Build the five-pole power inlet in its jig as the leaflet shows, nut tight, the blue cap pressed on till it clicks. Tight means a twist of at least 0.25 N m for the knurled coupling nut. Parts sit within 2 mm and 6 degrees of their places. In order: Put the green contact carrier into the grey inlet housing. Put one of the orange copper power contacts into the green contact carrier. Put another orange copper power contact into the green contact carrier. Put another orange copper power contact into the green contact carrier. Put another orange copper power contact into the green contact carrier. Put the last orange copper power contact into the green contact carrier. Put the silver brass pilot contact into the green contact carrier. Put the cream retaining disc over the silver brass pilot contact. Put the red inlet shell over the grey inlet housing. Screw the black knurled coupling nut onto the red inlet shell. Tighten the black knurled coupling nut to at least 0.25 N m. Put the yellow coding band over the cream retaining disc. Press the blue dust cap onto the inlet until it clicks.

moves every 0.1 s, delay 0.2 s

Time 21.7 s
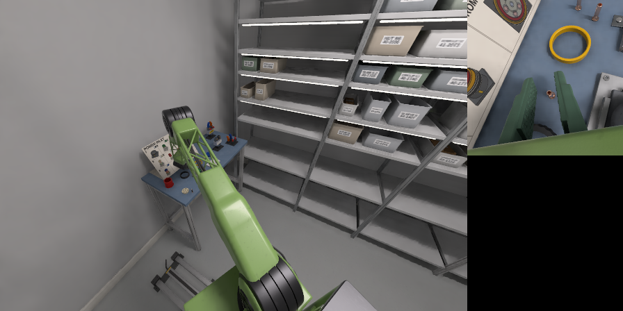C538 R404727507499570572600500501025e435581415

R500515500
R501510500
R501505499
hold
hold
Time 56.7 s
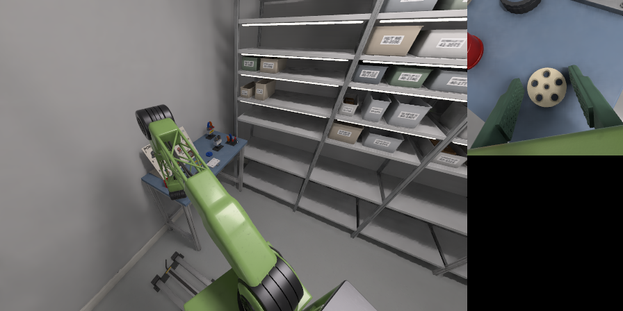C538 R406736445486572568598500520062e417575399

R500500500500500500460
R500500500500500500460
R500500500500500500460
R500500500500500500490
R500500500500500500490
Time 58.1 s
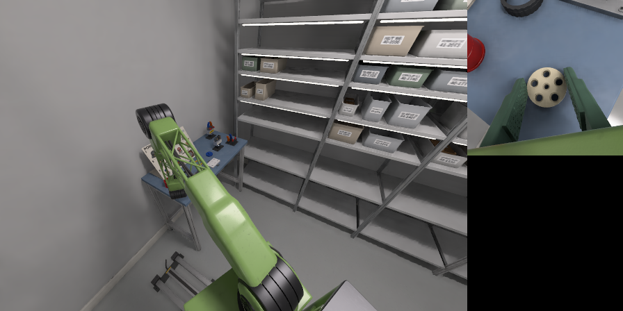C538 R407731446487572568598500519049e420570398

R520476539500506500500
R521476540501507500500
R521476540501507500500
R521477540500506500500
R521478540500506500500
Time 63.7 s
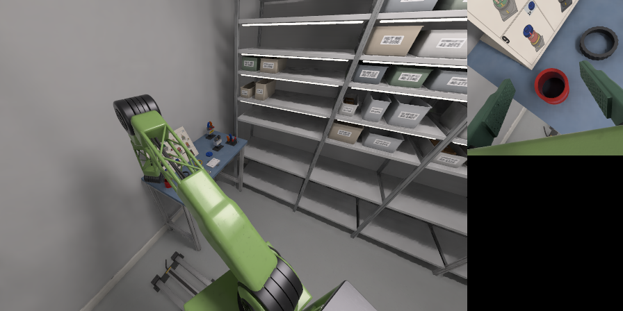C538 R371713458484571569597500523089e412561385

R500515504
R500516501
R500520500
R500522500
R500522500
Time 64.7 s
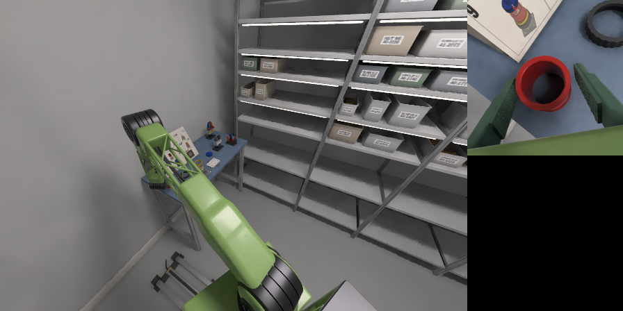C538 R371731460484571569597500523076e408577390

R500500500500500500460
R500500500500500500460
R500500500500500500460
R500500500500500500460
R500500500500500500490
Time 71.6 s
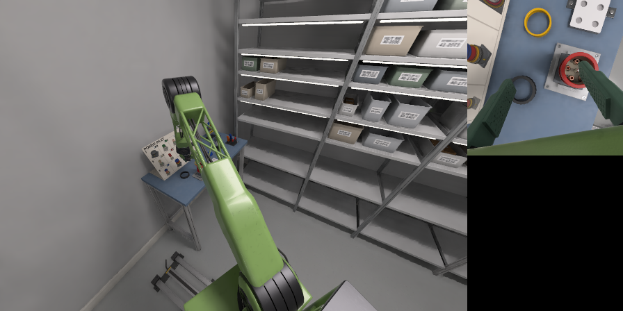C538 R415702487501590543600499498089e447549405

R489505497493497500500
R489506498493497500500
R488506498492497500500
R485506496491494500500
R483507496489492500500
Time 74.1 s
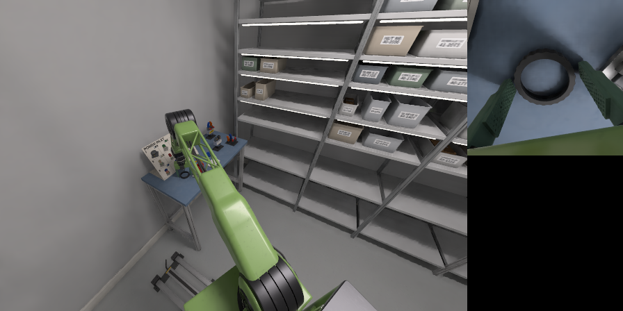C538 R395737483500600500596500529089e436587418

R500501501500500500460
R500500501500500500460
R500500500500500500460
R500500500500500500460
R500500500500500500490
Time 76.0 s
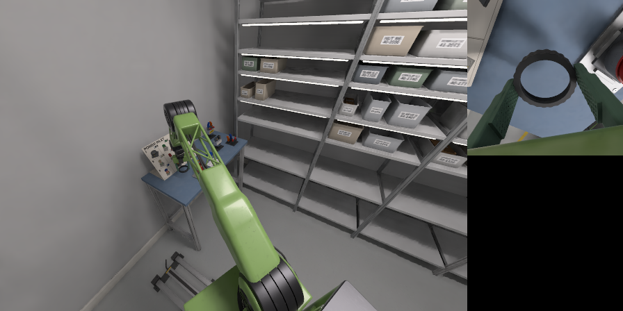C538 R399716483500600500596500529076e442568413

R545486506499503500500
R545489506500504500500
R543492505500504500500
R536499504500503499500
R523507503
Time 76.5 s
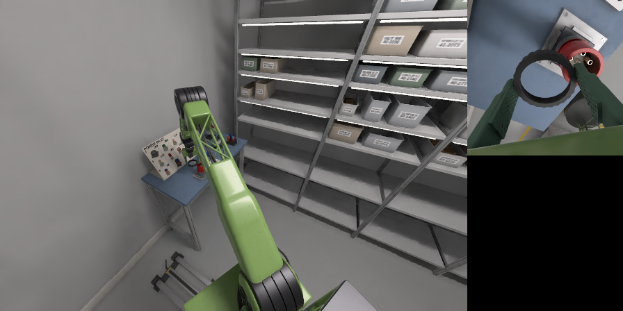C538 R421706486500600500598500522076e457557416

R511513501
R503511500
hold
hold
R500503500
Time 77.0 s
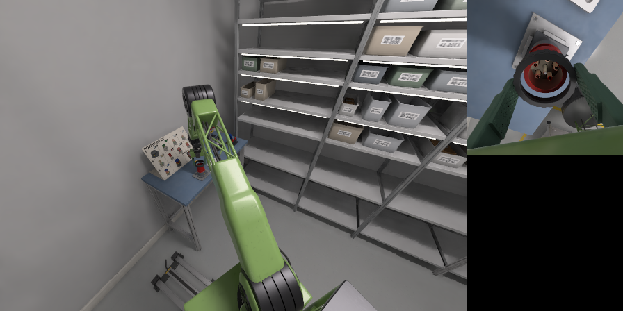C538 R430710487501600500598499520076e461559418

R500507500
R500508500
R500508500
R500509500
R500510500
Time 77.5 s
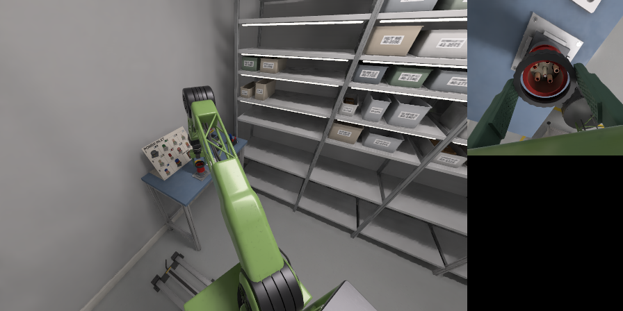C538 R430713487501600500598499520076e460561419

R500511500
R500513500
R500517500
R500520500
R500517500
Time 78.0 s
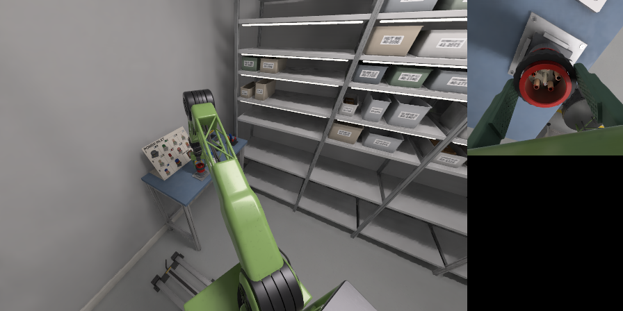C538 R430719487501600500598499520076e459566421

R500512500
R500506500
hold
hold
R500503500
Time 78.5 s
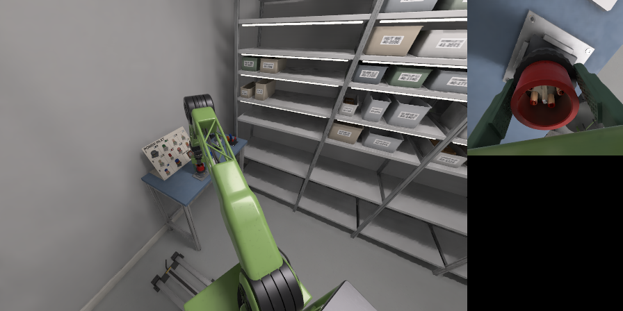C538 R430725487500600500598500520076e458570423

R500504500500502500500
R500504500500513500500
R500504500500525500500
R500504500500534500500
R500504500500539500500
R500504500500541500500
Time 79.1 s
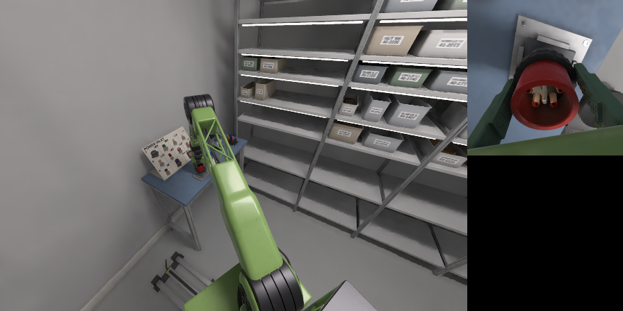C538 R430725487500600500599500488076e458570423

R500504500500541500500
R500504500500541500500
R500504500500541500500
R500504500500541500500
R500504500500542500500
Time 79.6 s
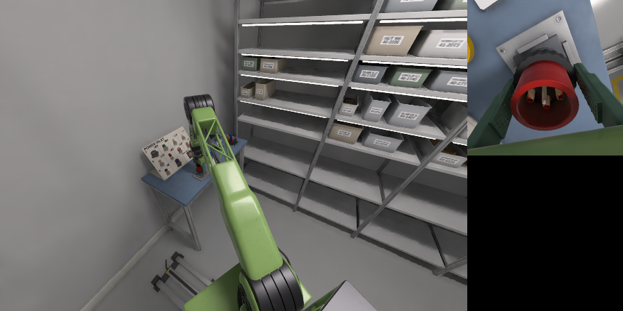C538 R430725487500600500563500422076e458570423

R500504500500542500500
R500504500500541500500
R500504500500541500500
R500504500500541500500
R500504500500541500500
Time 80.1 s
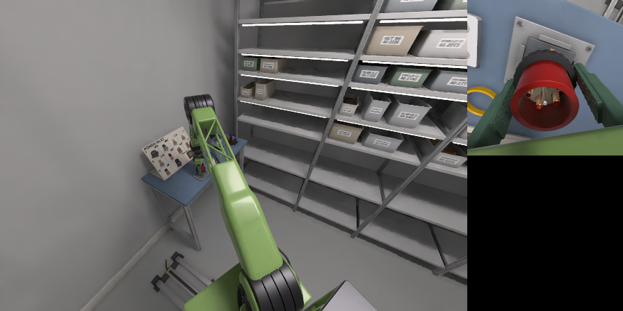C538 R430725487500600500490500401076e458570423

R500504500500541500500
R500504500500541500500
R500503500500541500500
R500503500500542500500
R500503500500542500500
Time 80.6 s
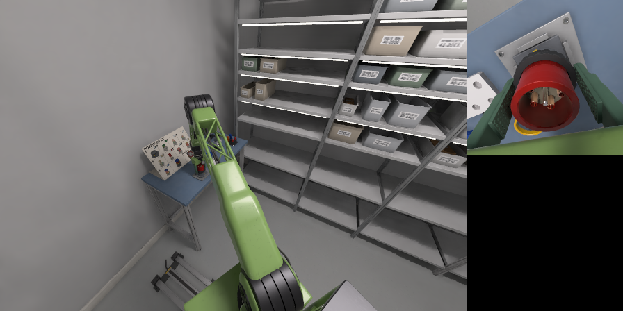C538 R430725487500600500423500436076e458570423

R500503500500541500500
R500503500500541500500
R500503500500541500500
R500503500500541500500
R500503500500541500500
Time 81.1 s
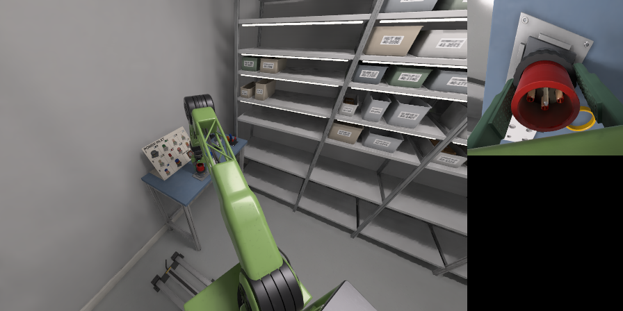C538 R430725487500600500400500508076e458570423

R500503500500541500500
R500503500500541500500
R500503500500541500500
R500503500500542500500
R500503500500542500500
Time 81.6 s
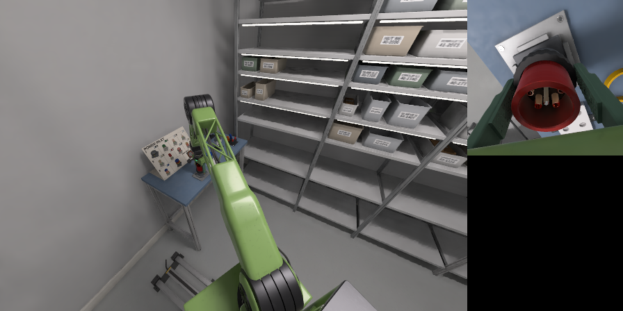C538 R430725487500600500434500575076e458570423

R500503500500541500500
R500503500500541500500
R500503500500541500500
R500503500500541500500
R500503500500541500500
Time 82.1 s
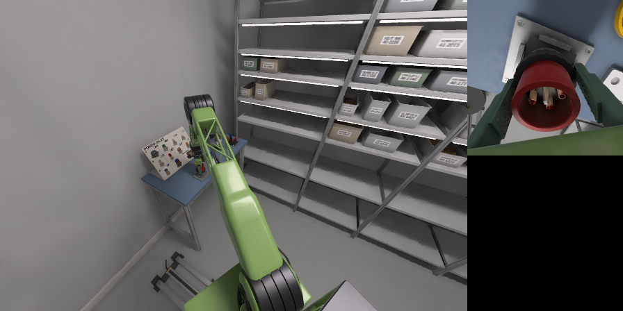C538 R430725487500600500506500600076e458570423

R500503500500541500500
R500503500500540500500
R500503500500534500500
R500502500500527500500
R500502500500516500500
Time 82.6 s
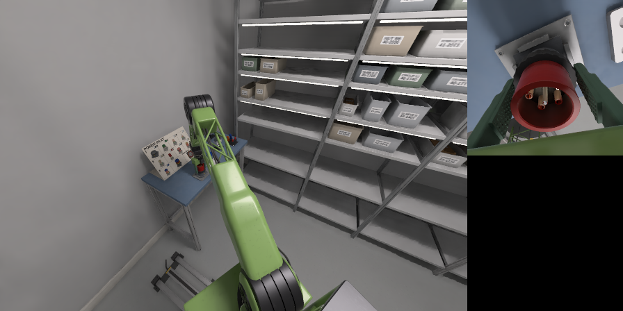C538 R430725487500600500574500567076e458570423

hold
hold
R500502500500500500512
hold
hold
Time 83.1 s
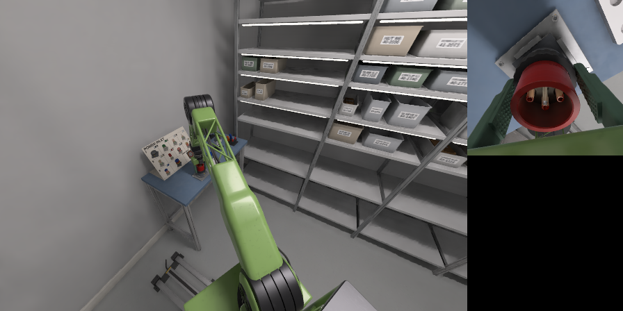C538 R430725487500600500580500560076e458570423

hold
R500500500500498500500
R500500500500488500500
R500500500500476500500
R500500500500466500500
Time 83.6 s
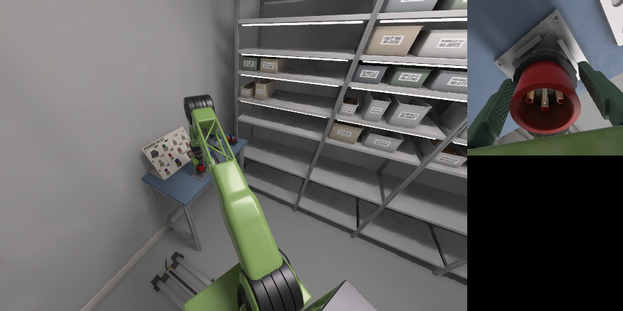C538 R430726487500600500571500570088e458571423

R500501500500461500500
R500501500500460500500
R500500500500460500500
R500499500500460500500
R500500500500460500500
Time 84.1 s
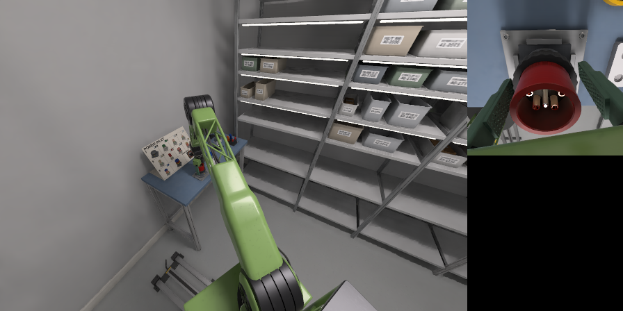C538 R430726487500600500506500600088e458571423

R500500500500460500500
R500500500500459500500
R500500500500459500500
R500500500500460500500
R500500500499460500500
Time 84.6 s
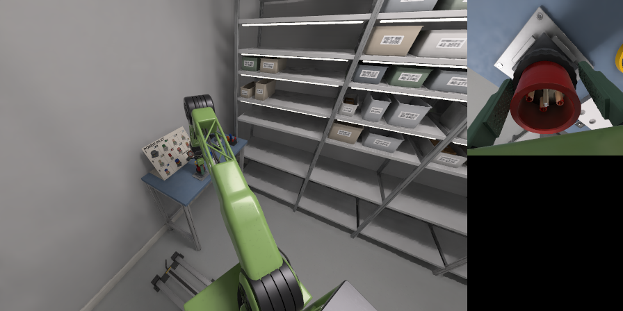C538 R430726487500600501434499575088e458570423

R500500500500460500500
R500501500500460500500
R500500500500459500500
R500500500500459500500
R500500500500460500500
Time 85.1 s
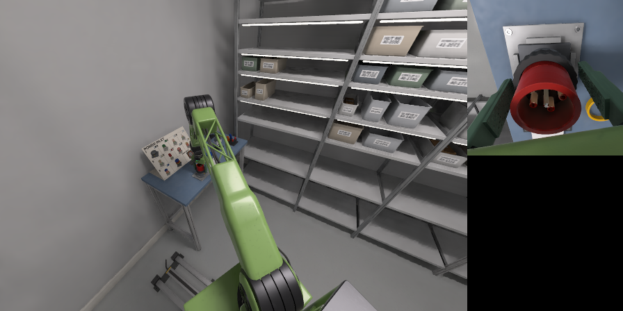C538 R430726487500600500401500515088e458571423

R499500500500460500500
R500500500500460500500
R500500500500460500500
R500500500500459500500
R500500500500459500500
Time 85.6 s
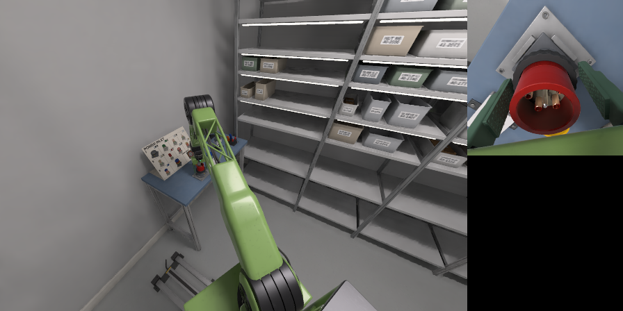C538 R430726487500600500419500442088e458571423

R500500500500460500500
R500500500500460500500
R500500500500460500500
R500500500500460500500
R500500500500459500500
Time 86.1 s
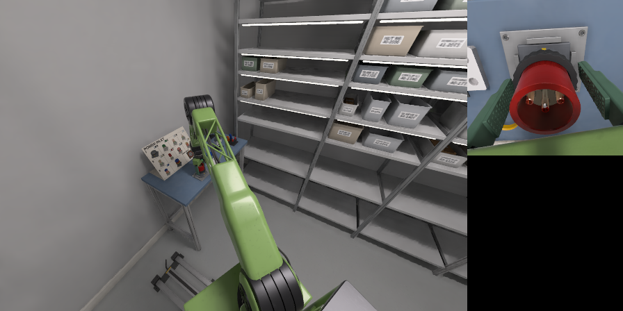C538 R430726487500600500483500402088e458571423

R500500500500459500500
R500500500500460500500
R500500500500460500500
R500500500500460500500
R500500500500460500500
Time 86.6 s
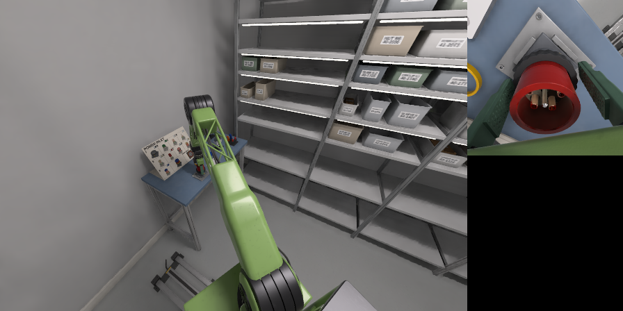C538 R430726487500600500563500422088e458571423

R500500500500460500500
R500500500500460500500
R500500500500460500500
R500500500500461500500
R500500500500466500500
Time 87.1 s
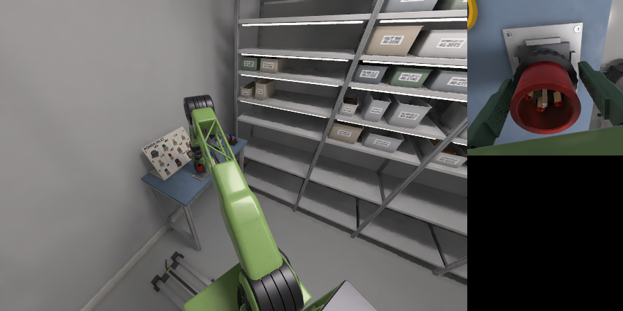C538 R430726487500600500598500480088e458571423

R500500500500473500500
R500500500500485500500
hold
hold
R500500500500500500460
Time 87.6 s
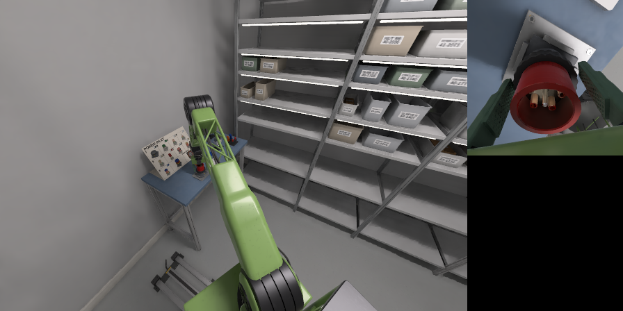C538 R430726487501600500598499520088e458571423

R500500500500500500460
R500500500500500500460
R500500500500500500460
R500500500500500500490
R500500500500500500490
R500500500500500500490
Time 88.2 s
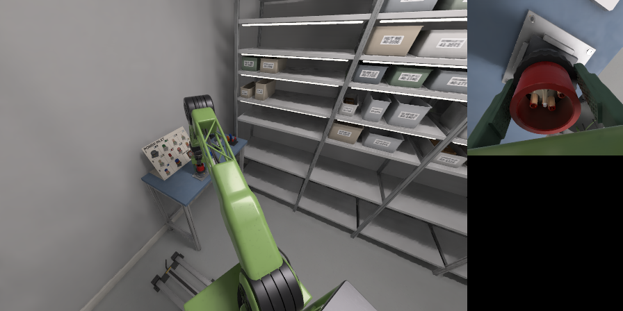C538 R430726487500600500598500521076e458571423

R500501500
R500502500500502500500
R500502500500513500500
R500502500500525500500
R500502500500534500500
R500502500500539500500
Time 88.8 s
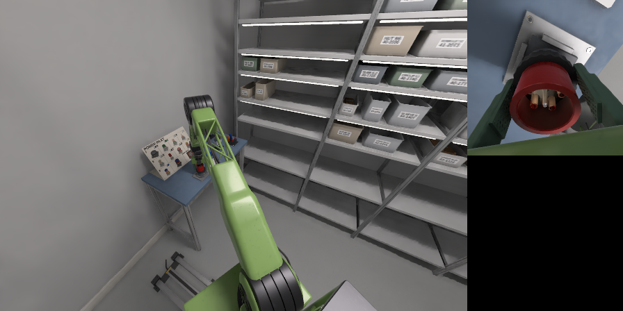C538 R430726487500600500600500507075e458571423

R500502500500541500500
R500502500500541500500
R500502500500541500500
R500502500500541500500
R500502500500541500500
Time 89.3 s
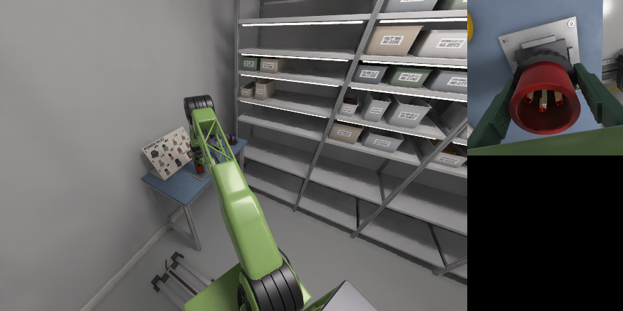C538 R430726487500600500579500439075e458571423

R500502500500542500500
R500502500500542500500
R500501500500541500500
R500501500500541500500
R500501500500541500500
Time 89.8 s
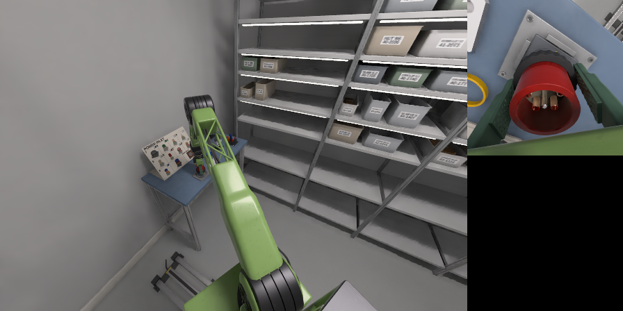C538 R430726487500600500513500401075e458571423

R500501500500541500500
R500501500500540500500
R500501500500540500500
R500501500500541500500
R500501501500541500500
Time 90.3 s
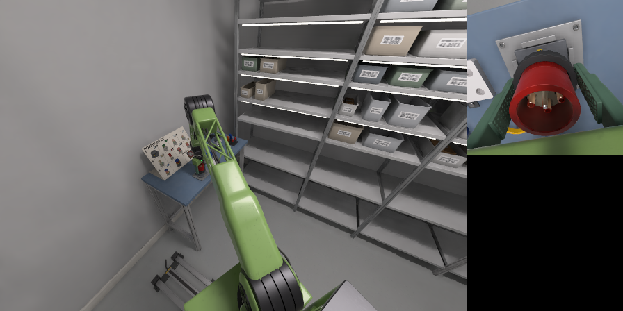C538 R430726487500600500440500420075e458571423

R500501501500540500500
R500501501500540500500
R500501500500540500500
R500501500500541500500
R500501500500541500500
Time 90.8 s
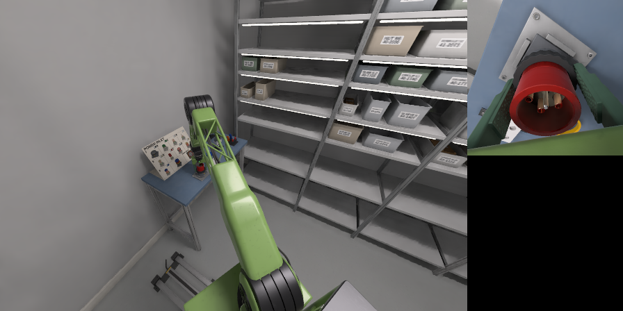C538 R430726487500600500400500493075e458571423

R500501500500540500500
R500501500499540500500
R500501500500541500500
R500501500500541500500
R500501500500540500500
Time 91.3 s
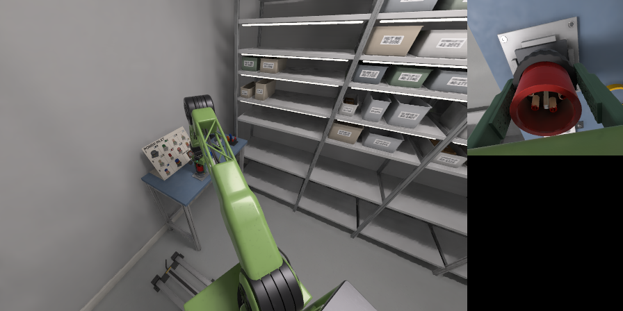C538 R430726487500600500424500565075e458571423

R500501501500540500500
R500501500500541500500
R500501500500541500500
R500500500500540500500
R500500500500540500500
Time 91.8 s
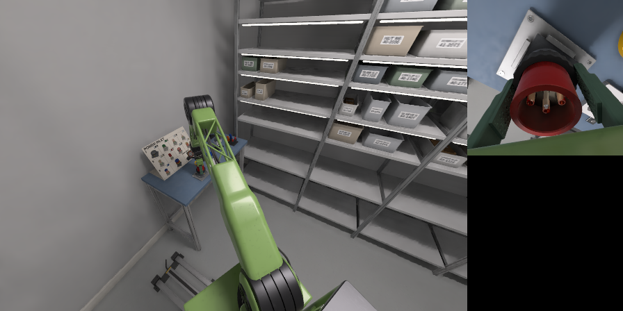C538 R430726487500600500484500599075e458571423

R500500500500540500500
R500500500500540500500
R500500500500539500500
R500500500500534500500
R500500500500527500500
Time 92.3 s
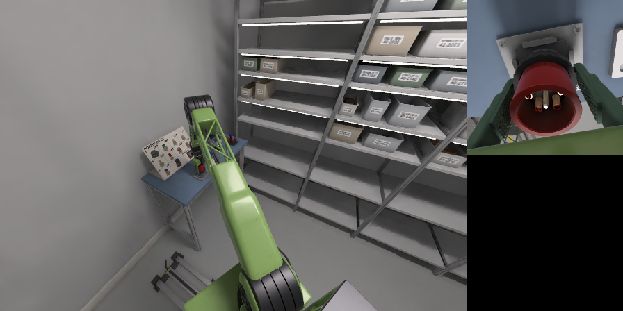C538 R430727487500600500557500582075e458571423

R500500500500515500500
hold
hold
R500500500500500500513
hold
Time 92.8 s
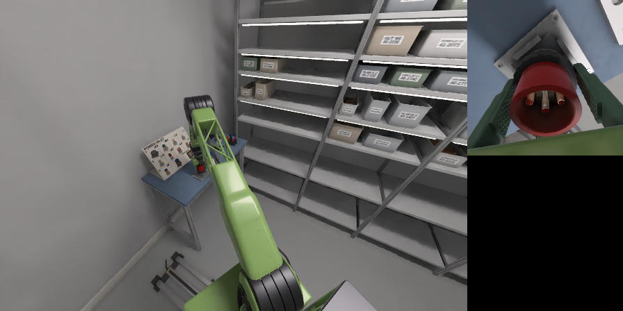C538 R430727487500600500580500560075e458571423

hold
hold
R500500500500498500500
R500500500500487500500
R500500500500475500500
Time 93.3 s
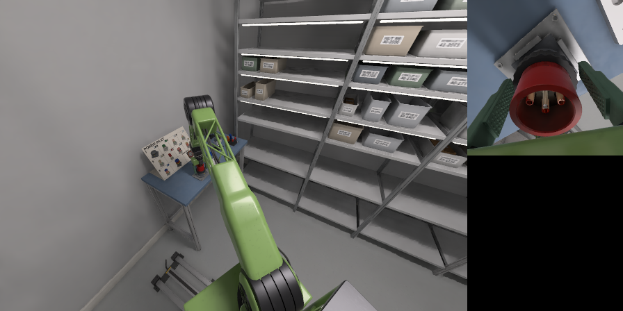C538 R430727487500600500580500560088e458571423

R500500500500466500500
R500500500500462500500
R500500500500460500500
R500500500500459500500
R500500500500460500500
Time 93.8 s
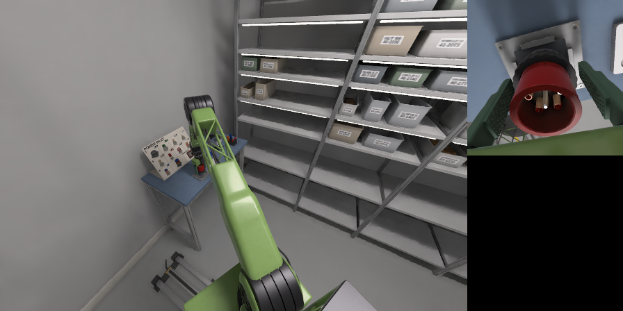C538 R430727487500600500536500593088e458571423

R500500500500460500500
R500500500500460500500
R500500500500460500500
R500500500500459500500
R500500500499459500500
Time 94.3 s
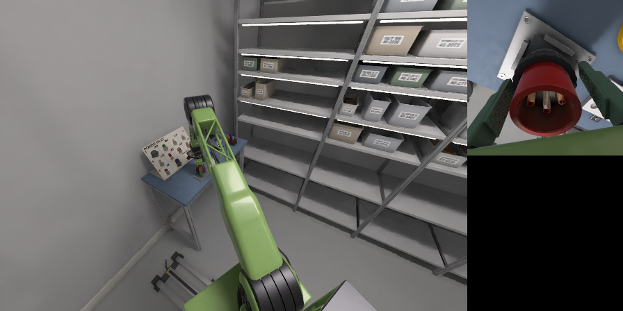C538 R430727487500600501453499589088e458571423

R500500500499460500500
R500500500500460500500
R500500500500460500500
R500500500500460500500
R500501500500459500500
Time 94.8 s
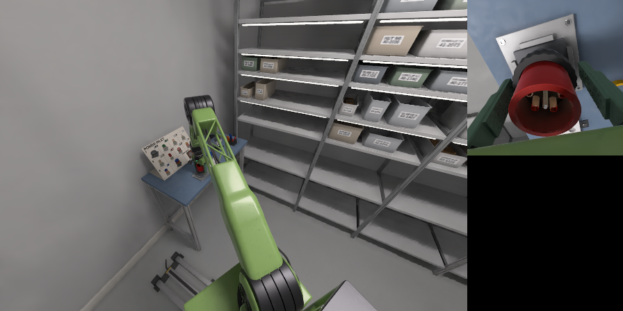C538 R430726487500600500405500531088e458571423

R500500500500459500500
R500500500500460500500
R500500500500460500500
R500500500500460500500
R500500500500460500500
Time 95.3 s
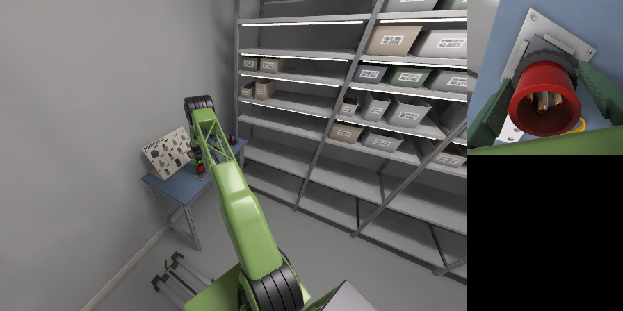C538 R430727487500600500407500462088e458571423

R500500500500459500500
R500500500500459500500
R500500500500460500500
R500500500500460500500
R500500500500460500500
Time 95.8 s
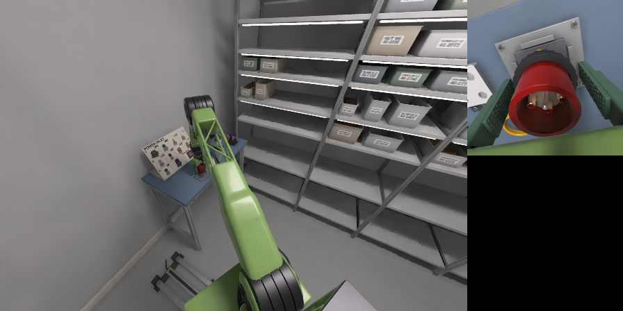C538 R430727487500600500468500405088e458571423

R500500500500460500500
R500500500500459500500
R500500500500459500500
R500500500500460500500
R500500500500460500500
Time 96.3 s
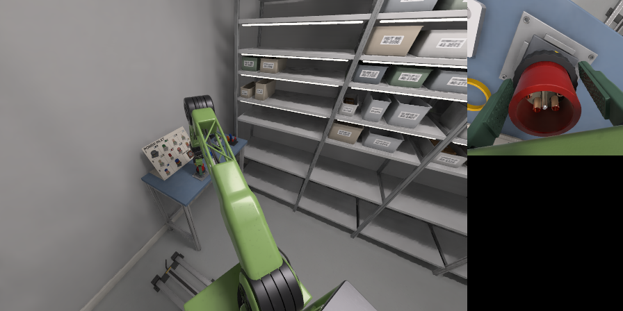C538 R430727487500600500536500407088e458571423

R500500500500460500500
R500500500500460500500
R500500500500460500500
R500500500500460500500
R500500500500461500500
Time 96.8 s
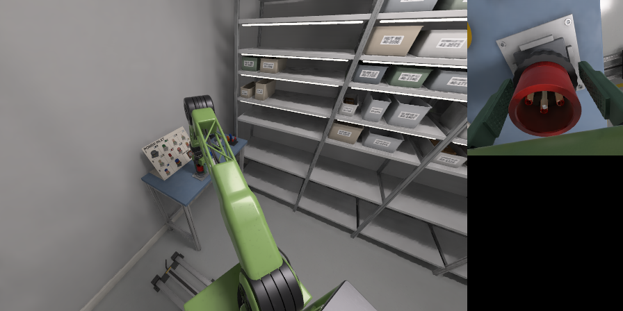C538 R430727487500600500591500458088e458571423

R500500500500466500500
R500500500500474500500
R500500500500485500500
hold
hold
